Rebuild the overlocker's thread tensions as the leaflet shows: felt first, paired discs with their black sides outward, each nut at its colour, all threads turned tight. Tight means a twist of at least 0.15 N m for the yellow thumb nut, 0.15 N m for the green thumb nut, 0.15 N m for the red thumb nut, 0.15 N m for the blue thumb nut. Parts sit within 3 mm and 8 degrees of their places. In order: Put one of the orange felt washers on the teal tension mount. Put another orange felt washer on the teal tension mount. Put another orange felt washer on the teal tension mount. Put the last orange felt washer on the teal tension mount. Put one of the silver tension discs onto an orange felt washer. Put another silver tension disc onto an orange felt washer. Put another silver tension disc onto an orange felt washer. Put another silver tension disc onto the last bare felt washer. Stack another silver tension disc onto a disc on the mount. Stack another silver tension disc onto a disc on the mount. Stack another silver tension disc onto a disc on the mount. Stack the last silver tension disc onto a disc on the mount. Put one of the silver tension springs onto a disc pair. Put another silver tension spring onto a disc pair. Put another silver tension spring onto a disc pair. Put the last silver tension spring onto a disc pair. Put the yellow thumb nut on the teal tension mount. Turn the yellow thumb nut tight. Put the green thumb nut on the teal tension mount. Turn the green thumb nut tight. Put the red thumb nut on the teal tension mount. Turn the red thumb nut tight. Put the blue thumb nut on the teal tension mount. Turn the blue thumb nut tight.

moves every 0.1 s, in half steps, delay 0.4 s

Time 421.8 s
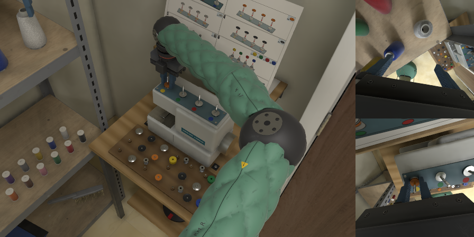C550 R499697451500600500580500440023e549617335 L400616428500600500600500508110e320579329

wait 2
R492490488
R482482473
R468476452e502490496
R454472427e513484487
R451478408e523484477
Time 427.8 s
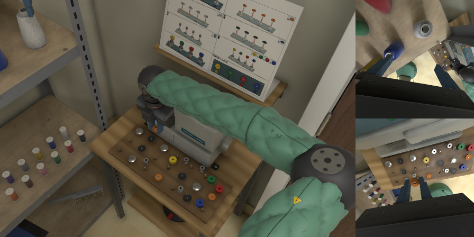C550 R490709412500600501580500440023e570618318 L400616428500600500600500508110e320579329

R552458568
R555484569
R545510557
R532520541e467518536
R520522527
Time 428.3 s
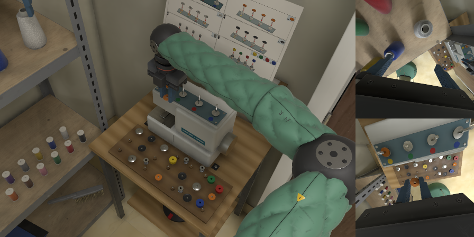C550 R500683426500600500580500440023e568611319 L400616428500600500600500508110e320579329

R511512517
R503506505
hold
hold
hold
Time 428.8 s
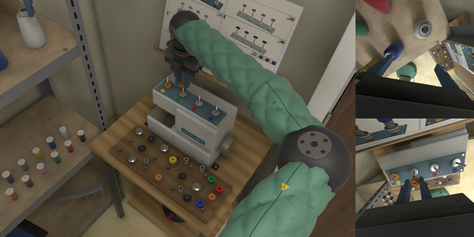C550 R511685440500600500580500440023e563614324 L400616428500600500600500508110e320580329

hold
hold
hold
R497494499
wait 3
R499500496500500500494
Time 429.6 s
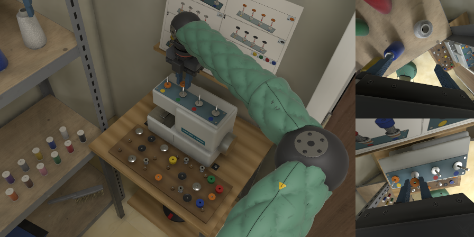C550 R512687441500600500580500440023e563614324 L400616428500600500600500508110e320580329

R499502496
R499506496
R498508497
R499506498
R499500498
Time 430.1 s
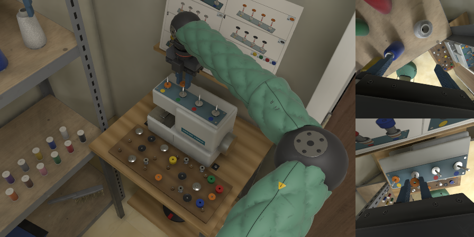C550 R512687441500600500580500440023e563615324 L400616428500600500600500508110e320580329

hold
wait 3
R498508497
R498522497
R499530498
R499530498
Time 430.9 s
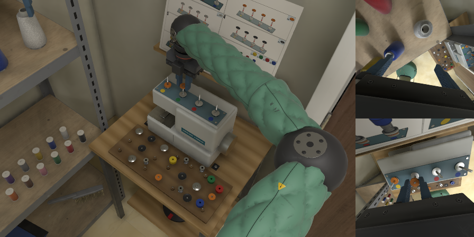C550 R512689441500600500580500440023e563616324 L400616428500600500600500508110e320580329

R497522499
R499514498e479512523
R498504497
hold
hold
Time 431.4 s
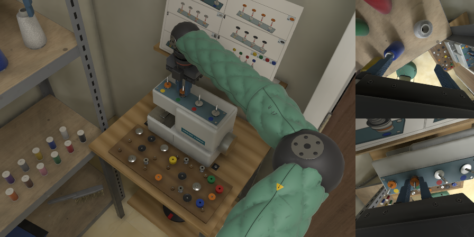C550 R512695441500600500580500440023e563618325 L400616428500600500600500508110e320580329

R499496498
R499496498500500500510
R498496497500500500509
hold
hold
R497494495
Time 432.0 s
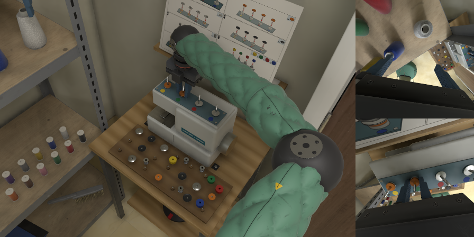C550 R512697441500600500580500440023e563619325 L400616428500600500600500508110e320579329

R486486483
R473478463
R458472432
R449474412e521488477
R449488397e524492475
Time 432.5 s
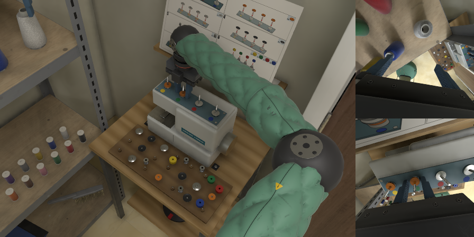C550 R511697441500600500580500440032e563619325 L400616428500600500600500508110e320579329

R453506392e527502472
R462532396e526518478
R470552400e525520479
R477572410
R480582419
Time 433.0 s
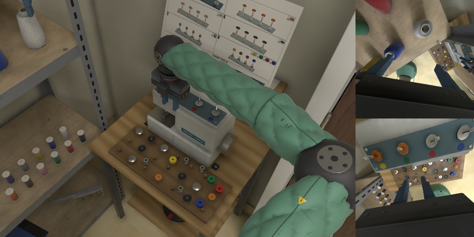C550 R500693421500600501580500440032e570615317 L400616427500600500600500508110e320579329

R485594433
R488600446e499542513
R491604458e490540521
R493602468e488536522
R496592479
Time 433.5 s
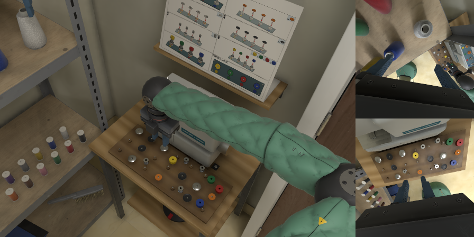C550 R494710398500600501580500440032e578620309 L400616428500600500600500508110e320580329

R495572489
R497558492
R498538497e489532517
R499518498e493534512
R499506498e497528507
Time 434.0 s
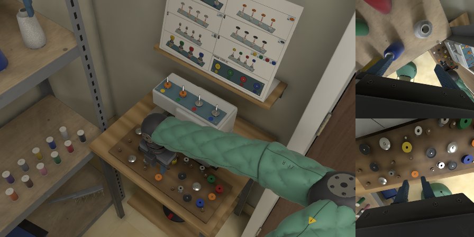C550 R493736390500600500580500440032e579629311 L400616428500600500600500508110e320580329

Re496518508
hold
hold
hold
hold
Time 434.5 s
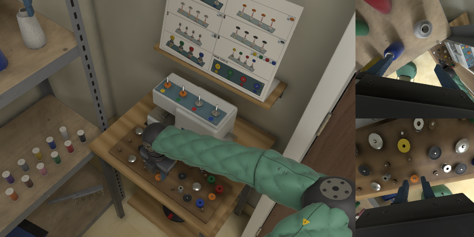C550 R492744390500600500580500440032e579635312 L400616428500600500600500508110e320580329

hold
R498506497
R497516495
R498522497
R499520498
R497510499
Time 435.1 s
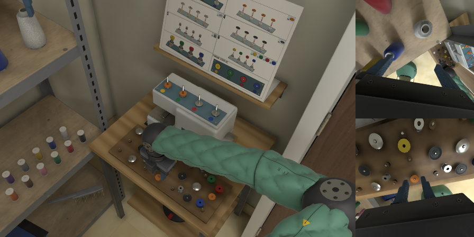C550 R492744390500600500580500440032e579636312 L400616428500600500600500508110e320580329

hold
hold
hold
R499496498500500500497
hold
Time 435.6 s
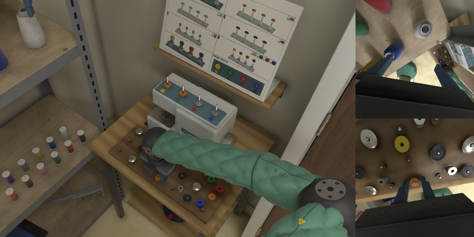C550 R492749389500600500580500440032e578638313 L400616428500600500600500508110e320580329

hold
R499498498499500498497
hold
R498496497500500500497
hold
R501496497500500500497
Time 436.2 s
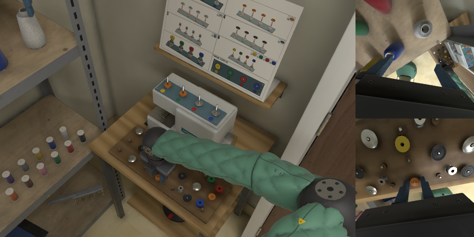C550 R492749390500600500580500440029e578639313 L400616428500600500600500508110e320580329

hold
hold
R497486499
R497468499
R500440500e501480497
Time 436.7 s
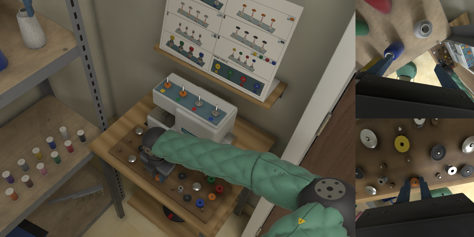C550 R492749389500600500580500440023e578639313 L400616428500600500600500508110e320579329

R503414501e504470492
R506394506e507466488
R509390511e507466488
R513394516e503470491
R517390522e498470497
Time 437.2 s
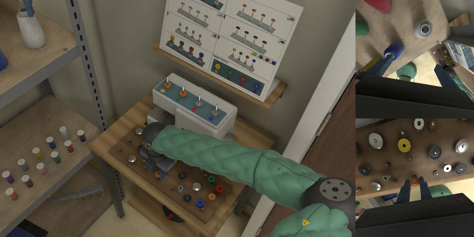C550 R493741390500600500580500440023e579636312 L400616428500600500600500508110e320580329

R522396526e496474501
R526398533e496474501
R530400538e490476507
R535406542e490476507
R540410550e484478515
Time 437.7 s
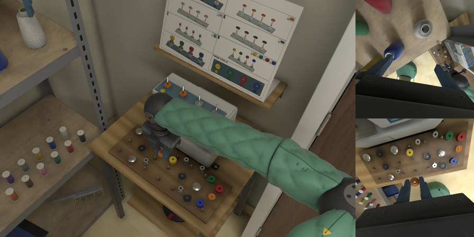C550 R496714394500600500580500440023e582627307 L400616428500600500600500508110e320580329

R545420557e480480520
R549434563e478486524
R556442573e470488534
R557464572e469496537
R552488568e467504541
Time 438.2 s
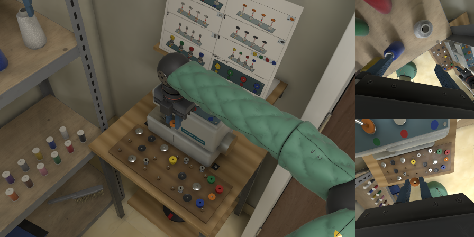C550 R505690406500600499580500440023e582620305 L400616428500600500600500508110e320579329

R547506560
R536518548
R525520531
R514518517
R507510510
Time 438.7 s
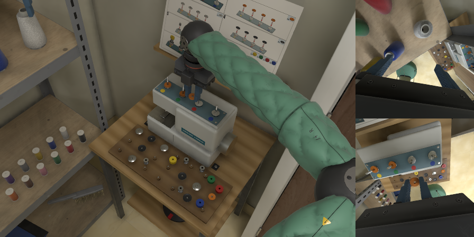C550 R519682424500600499580500440023e577617310 L400616428500600500600500508110e320580329

hold
hold
hold
R499500496502500499494
R499502496
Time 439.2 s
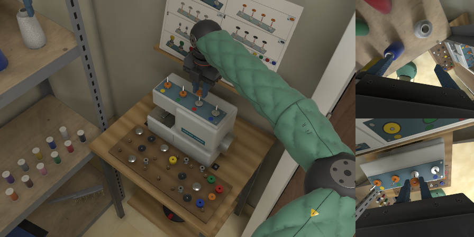C550 R525686431500600499580500440023e574619314 L400616428500600500600500508110e320579329

R499506496
R498508497
R499506498
R499500498
hold
hold
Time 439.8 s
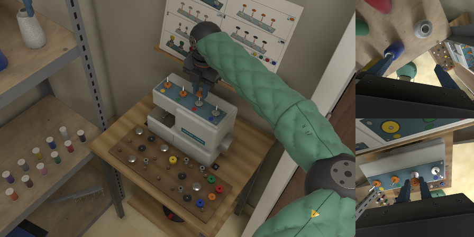C550 R525687431500600500580500440023e575620314 L400616428500600500600500508110e320580329

R498508497
R498520497
R499530498e484514523
R497530499e484512520
R499524498
R499514498
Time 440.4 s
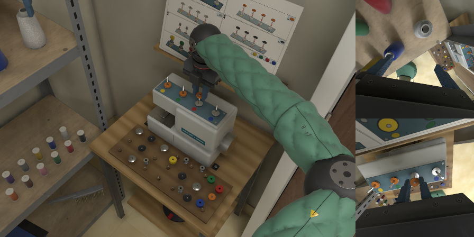C550 R525689431500600500580500440023e575620314 L400616428500600500600500508110e320580329

R499504498
hold
hold
hold
R498496497500500500510
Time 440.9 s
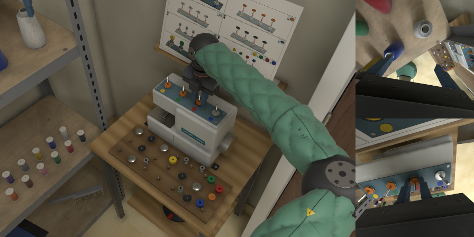C550 R525696431500600500580500440023e575622315 L400616428500600500600500508110e320579329

R498496497500500500509
hold
hold
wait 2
R493490490
R482484473
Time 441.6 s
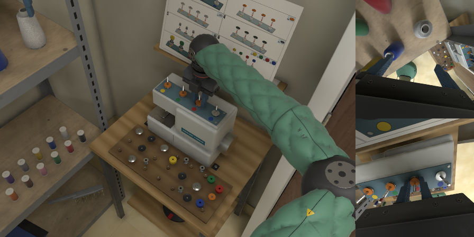C550 R525697431500600500580500440032e575623315 L400616428500600500600500508110e320580329

R473476448
R469472417e525496469
R480478393500502500500e539498450
R496492385500508500500e545508441
R514510387498514501500e550522434
R528526390498518501500e551530428
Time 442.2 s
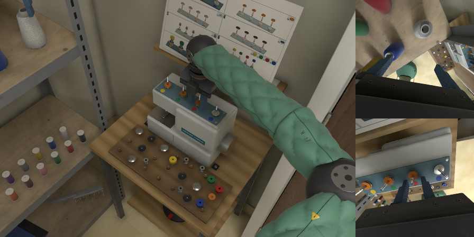C550 R522695426500600500580500440032e577622312 L400616428500600500600500508110e320579329

R538542398498520501500e548538428
R543552405498520501500e541538432
R545564413497520499500
R546570424499518498500
R544582435500518500500
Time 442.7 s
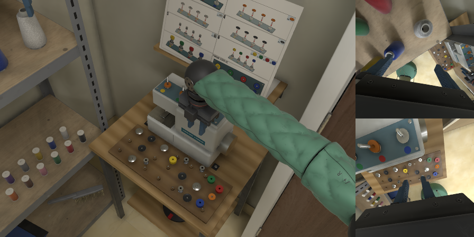C550 R522695399500600501575500434032e591624292 L400616427500600500600500508110e320580329

R540588447500520500500
R537596459500520500500
R529596471500518500500e500520500
R521592481500514500500e496510512
R512578492500508500500e492508524
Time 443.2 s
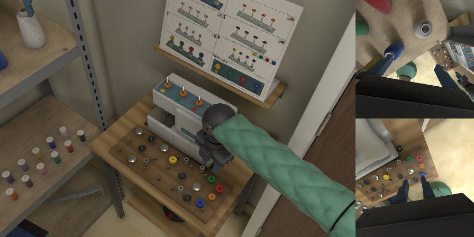C550 R534713378500600500562500422032e602635273 L400616427500600500600500508110e320580329

R505560497e493520526
R502544499
R501526497
R499512498
hold
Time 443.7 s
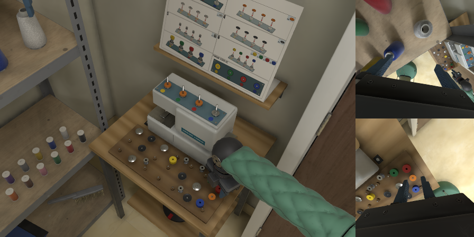C550 R542738372500600500551500414032e603641269 L400616428500600500600500508110e320580329

hold
hold
R487494499
R476492499
R474490500
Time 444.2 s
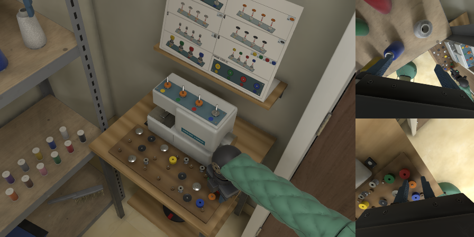C550 R542745372500600500551500414032e603643270 L400616428500600500600500508110e320580329

R480494499
R490504499
R496514498
R499520498
R499518498
R499510498
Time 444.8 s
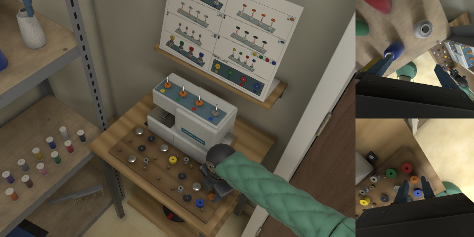C550 R538744372500600500551500414032e602643273 L400616428500600500600500508110e320580329

hold
hold
hold
R499496498500500500497
hold
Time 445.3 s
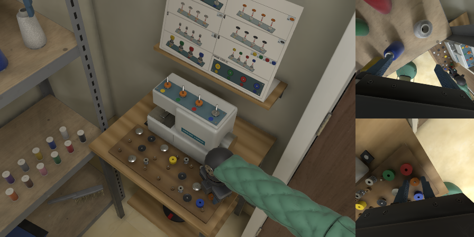C550 R537749372500600500551500414032e601644274 L400616428500600500600500508110e320580329

hold
R498496497500500500497
hold
R499496498500500500497
hold
R499496498502500499497
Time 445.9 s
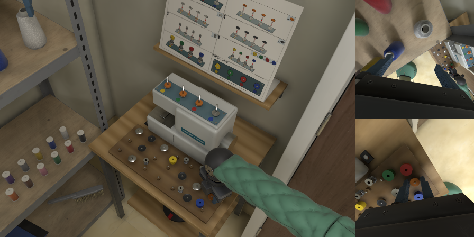C550 R537749372500600500551500414026e601644274 L400616428500600500600500508110e320580329

hold
R498496497500500500497
R497484499
R497464499
R494434502500498500500
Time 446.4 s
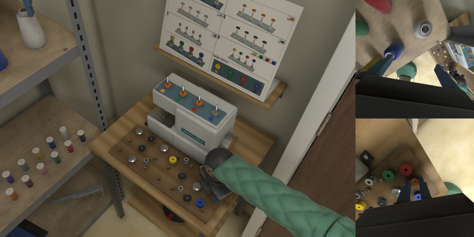C550 R538749372500600500551500414021e601644274 L400616428500600500600500508110e320580329

R487406506500492500500e496480505
R481388515500488500500e494474513
R478384522499484498500e491476523
R478386529499484498500e486474533
R480390535500484500500e484470537
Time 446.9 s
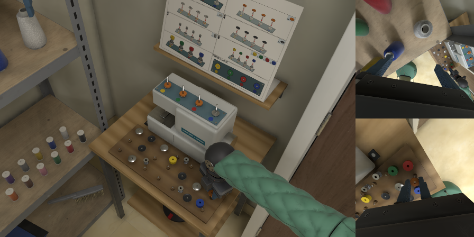C550 R537740373500600500552500414021e602643272 L400616428500600500600500508110e320580329

R480390542500484500500
R483390550500482500500
R485396558500482500500
R492402565500484500500e467464563
R496410574500484500500e461462569
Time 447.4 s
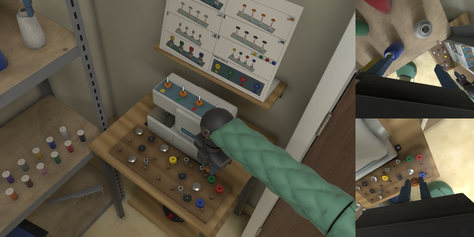C550 R532712380500600500563500422021e601636275 L400616428500600500600500508110e320580329

R506420585502484499500e456462572
R515442591502484499500e455472573
R525466592502486499500e453480574
R528494579502490499500e458492566
R526516562
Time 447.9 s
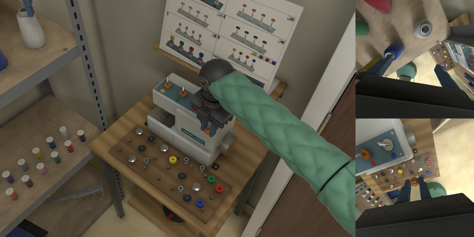C550 R530687398500600500574500433021e595627286 L400616428500600500600500508110e320580329

R522524541502498499500
R517520525
R509512511
hold
hold
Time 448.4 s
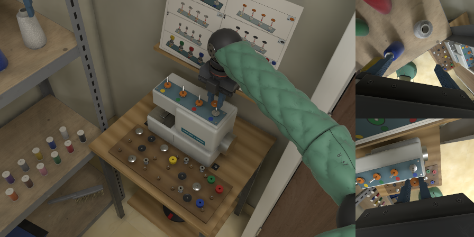C550 R536684419500600500580500440021e586623300 L400616428500600500600500508110e320580329

R499496498
hold
hold
R499498498500500500505
R499502498
R498506497
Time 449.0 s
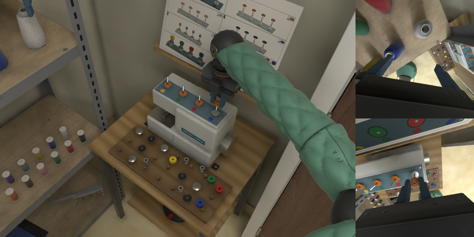C550 R538686421500600500580500440021e585624302 L400616428500600500600500508110e320579329

R499508496
hold
hold
R499498498
hold
